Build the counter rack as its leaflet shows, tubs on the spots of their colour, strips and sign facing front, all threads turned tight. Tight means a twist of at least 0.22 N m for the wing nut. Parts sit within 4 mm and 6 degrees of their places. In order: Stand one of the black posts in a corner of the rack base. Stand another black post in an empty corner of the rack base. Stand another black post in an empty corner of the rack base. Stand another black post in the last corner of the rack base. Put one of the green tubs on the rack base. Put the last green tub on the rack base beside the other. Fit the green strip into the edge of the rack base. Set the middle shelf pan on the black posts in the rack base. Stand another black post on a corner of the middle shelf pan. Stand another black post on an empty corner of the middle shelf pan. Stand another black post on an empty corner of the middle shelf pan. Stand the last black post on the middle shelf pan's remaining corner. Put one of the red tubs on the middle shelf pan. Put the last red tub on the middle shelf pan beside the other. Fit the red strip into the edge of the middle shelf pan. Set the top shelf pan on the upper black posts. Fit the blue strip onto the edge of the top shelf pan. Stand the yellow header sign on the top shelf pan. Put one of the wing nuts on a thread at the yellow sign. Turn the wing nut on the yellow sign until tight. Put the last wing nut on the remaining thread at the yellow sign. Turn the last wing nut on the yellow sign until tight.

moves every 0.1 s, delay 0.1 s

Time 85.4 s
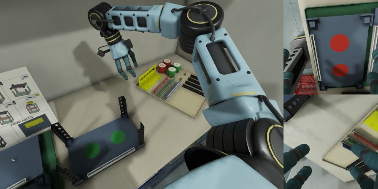C546 R492583369535593494511503599058t519463631i519537631m481537631r481463631e537530334 L380596221508600504452500588112t519566631i519434631m481434631r481566631e403553148 E461546

R555497554508533523500
R554502553510533522500
R554508552512533522500
R554513551514533520500
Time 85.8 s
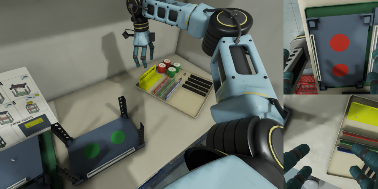C546 R507582385509599493544502590058t519463631i519537631m481537631r481463631e555533335 L380596221508600504452500588112t519566631i519434631m481434631r481566631e403553148 E461546

R554519551516533519500
R553524551518533518500
R552530551519533516500
R551535551521533515500
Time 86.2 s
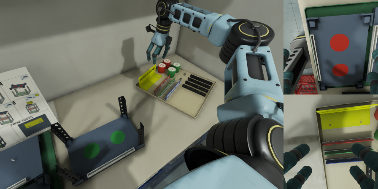C546 R523588401488599510572502570058t519463631i519537631m481537631r481463631e569539332 L380596221508600504452500588112t519566631i519434631m481434631r481566631e403553148 E461546

R551541551522532513500
R550546550523532511500
R549551548523531509500
R546554546523530507500e505516498
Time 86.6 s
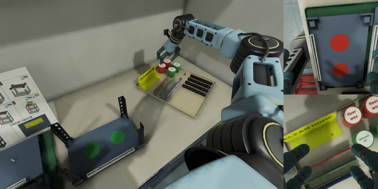C546 R538600418483592535591501541058t519463631i519537631m481537631r481463631e578546329 L380596221507600504452500588112t519566631i519434631m481434631r481566631e403553148 E461546

R542552541522528505500
R535548536520524503500
R527538527516518502500
R519528519512513501500
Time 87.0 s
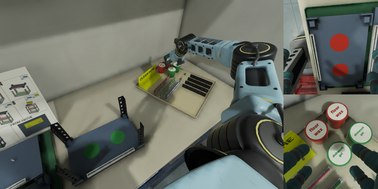C546 R551615431492581558599500513058t519463631i519537631m481537631r481463631e579550329 L380596221507600504452500588112t519566631i519434631m481434631r481566631e403553148 E461546

R510516511
hold
hold
hold
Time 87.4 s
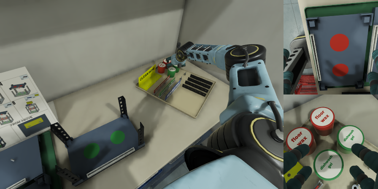C546 R555621435497577564600500505058t519463631i519537631m481537631r481463631e576553330 L380596221507600504452500588112t519566631i519434631m481434631r481566631e403553148 E461546

hold
R500500499
hold
R500502499
R499505498
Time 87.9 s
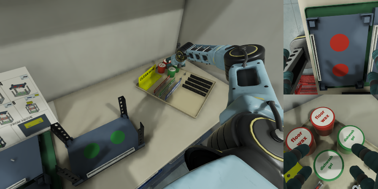C546 R555621436497576565600500505058t519463631i519537631m481537631r481463631e576553331 L380596221507600504452500588112t519566631i519434631m481434631r481566631e403553148 E461546

R498513498500501500500
R497522497
R497530497
R497535497500501500500
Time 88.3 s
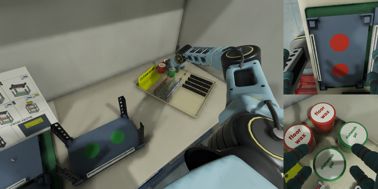C546 R554625435498576564600500504058t519463631i519537631m481537631r481463631e575554331 L380596221507600504452500588112t519566631i519434631m481434631r481566631e403553148 E461546

R498533498
R499527498
R500517499
R500509498
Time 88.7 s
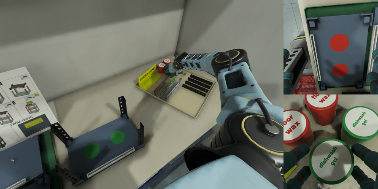C546 R553635435498576564600500503058t519463631i519537631m481537631r481463631e570558333 L380596221507600504452500588112t519566631i519434631m481434631r481566631e403553148 E461546

hold
hold
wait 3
R500499499
R499499498
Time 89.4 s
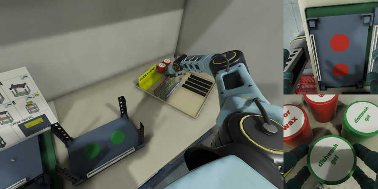C546 R553637435498576564600500503058t519463631i519537631m481537631r481463631e569559333 L380596221507600504452500588112t519566631i519434631m481434631r481566631e403553148 E461546

hold
hold
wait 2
Rt500505500i500495500m500495500r500505500
hold
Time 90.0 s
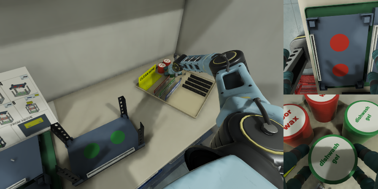C546 R553637435498576564600500503058t519463631i519537631m481537631r481463631e569559333 L380596221507600504452500588112t519566631i519434631m481434631r481566631e403553148 E461546

Rt500505500i500495500m500495500r500505500
Rt500505500i500501500m500495500r500505500
Rt500505500m500495500r500505500
Rt500501500m500495500r500505500
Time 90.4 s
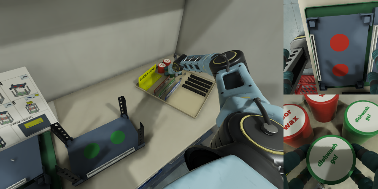C546 R553637435498576564600500503049t519469631i519534631m481531631r481469631e569559333 L380596221507600504452500588112t519566631i519434631m481434631r481566631e403553148 E461546

Rt500499500m500501500r500505500
R500499499m500501500r500505500
Rt500504499i500495499m500495499r500503499
Rt500508498i500489498m500489498r500509498
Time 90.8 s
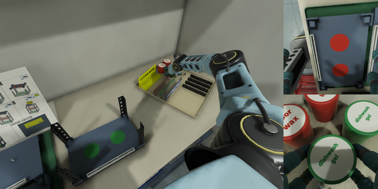C546 R553637435498576564600500503050t519469631i519535631m481532631r481472631e569559333 L380596221507600504452500588112t519566631i519434631m481434631r481566631e403553148 E461546

Rt500511497i500484497m500483496r500514496
Rt500509498
Ri500487498m500485497
hold
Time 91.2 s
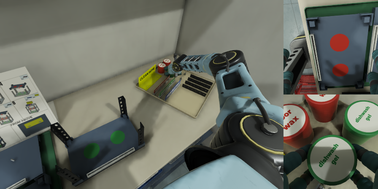C546 R553637435498576564600500503044t519472630i519532631m481530631r481473631e569559333 L380596221507600504452500588112t519566631i519434631m481434631r481566631e403553148 E461546

hold
R500491499
R499482498
R497467494500502500500
R493455488500505500500
R484445476499510500500
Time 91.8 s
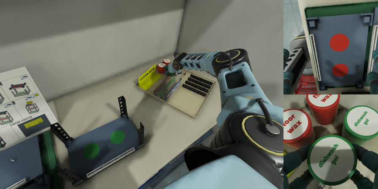C546 R553633434498577564600500503044t519472630i519532631m481530631r481473631e571557332 L380596221507600504452500588112t519566631i519434631m481434631r481566631e403553147 E461546

R476440464500516500500
R469437455500520500500
R465438450501523500500
R462440446501525500500
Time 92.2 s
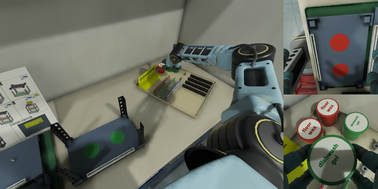C546 R547617426506577563600500490044t519472630i519532631m481530631r481473631e580550328 L380596221507600504452500588112t519566631i519434631m481434631r481566631e403553148 E461546

R460444443500527500500
R458448441500528500500
R457452439500529499500
R456457437499530499500
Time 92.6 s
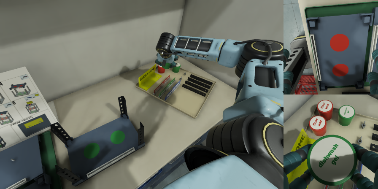C546 R535600410522577560593501464044t519472630i519532631m481530631r481473631e581547327 L380596221507600504452500588112t519566631i519434631m481434631r481566631e403553148 E461546

R455461435499531499500
R453466433499531499500
R452471431499532499500e444474515
R451477430499532499500e438466510
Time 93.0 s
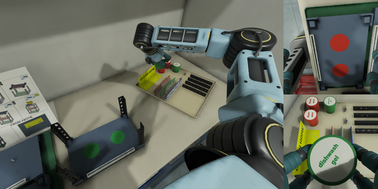C546 R522588391539577551578501437044t519472630i519532631m481530631r481473631e571541332 L380596221507600504452500588112t519566631i519434631m481434631r481566631e403553148 E461546

R451482429499533499500e433458503
R451488428499534499500e429455496
R451493428499535499500e429462491
R452500428499535499500e430470487
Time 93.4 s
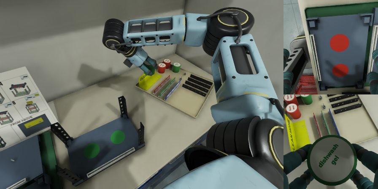C546 R508582369554577535553501415044t519472630i519532631m481530631r481473631e553531334 L380596221507600504452500588112t519566631i519434631m481434631r481566631e403553148 E461546

R452507429499534500500e433482486
R452514430499533500500e438495487
R453521431499533500500e443507489
R455528432499532500500e447516491
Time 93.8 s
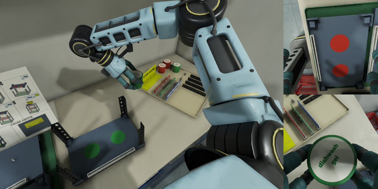C546 R493583348563576514521501402044t519472630i519532631m481530631r481473631e533523331 L380596221507600504452500588112t519566631i519434631m481434631r481566631e403553148 E461546

R457536435499531500500e452522491
R461546441499528501500
R468557450499524501500
R478569465499517501500
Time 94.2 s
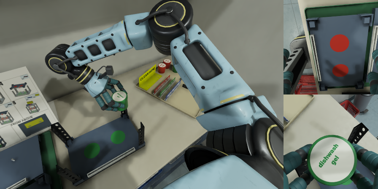C546 R480593328565576494489501401044t519472630i519532631m481530631r481473631e517528328 L380596221507600504452500588112t519566631i519434631m481434631r481566631e403553148 E461546

R488577478
R495576489499505501500
R499570495
R501555497
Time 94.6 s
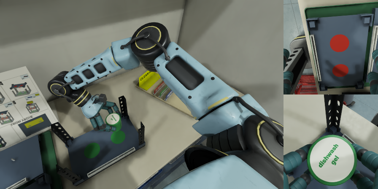C546 R474614320563576484475501403044t519472630i519532631m481530631r481473631e509540327 L380596221507600504452500587112t519566631i519434631m481434631r481566631e404553148 E461546

R501541498
R501525498
R501513499
hold
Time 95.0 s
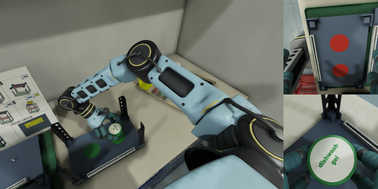C546 R473629319563576484474500403044t519472630i519532631m481530631r481473631e506550326 L380596221508600504452500588112t519566631i519434631m481434631r481566631e404553148 E461546

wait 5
R502499500
hold
hold
R502500500
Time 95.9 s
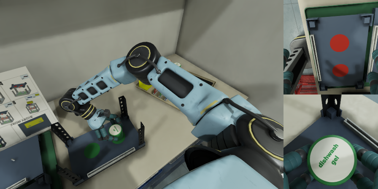C546 R473630319562577484475500403044t519472630i519532631m481530631r481473631e506550326 L380596221508600504452500588112t519566631i519434631m481434631r481566631e404553148 E461546

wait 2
R502500500
R503501501500501501500
R504503502500501502500
R504504502500501503500
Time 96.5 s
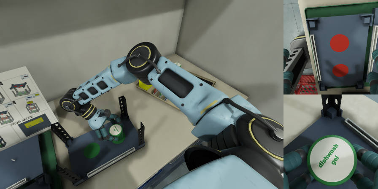C546 R474631319562577483474500403044t519472630i519532631m481530631r481473631e506550326 L380596221508600504452500588112t519566631i519434631m481434631r481566631e404553148 E461546

R504505502
R503505501500500502500
R502505500
R502506500
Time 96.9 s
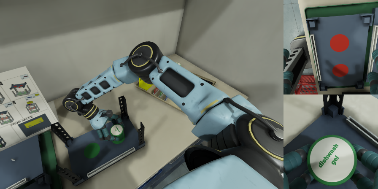C546 R474633320560578483474499404044t519472630i519532631m481530631r481473631e507550327 L380596221508600504452500588112t519566631i519434631m481434631r481566631e403553148 E461546

R502506500
R502506500
R501504500
R501503500
